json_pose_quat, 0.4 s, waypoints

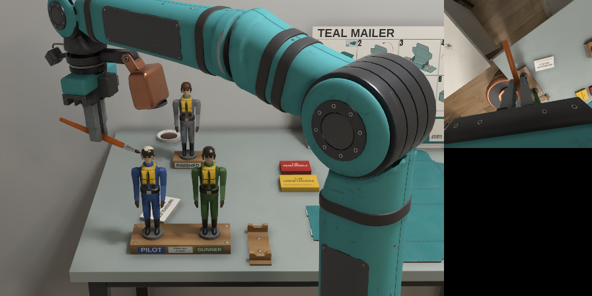R 619 55 228, -6 -2 -100, 48 -88 -1, 10. Base. Camera -282 534 718, 67 -58 -46, -65 -76 0
{"arm": {"position": [0.619, 0.055, 0.228], "rotation": [0.001, 0.968, 0.249, -0.029], "gripper": 0.010}, "base": [0.000, 0.000, 0.000]}

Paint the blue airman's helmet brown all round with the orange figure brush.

{"arm": {"position": [0.633, 0.028, 0.233], "rotation": [0.005, 0.987, 0.159, -0.029], "gripper": 0.000}}
